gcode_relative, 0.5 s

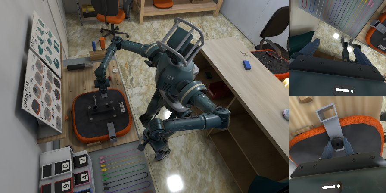R 443 -305 113, 0 0 -100, -94 34 0, 34. L 449 367 385, 0 0 -100, 0 -100 0, 110. Base. Camera 732 640 1277, -37 -50 -78, -85 52 7

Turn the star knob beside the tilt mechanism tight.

T1 G91 G1 X0.0 Y0.0 Z0.0 A0.0 B0.0 C-0.2 S49.6
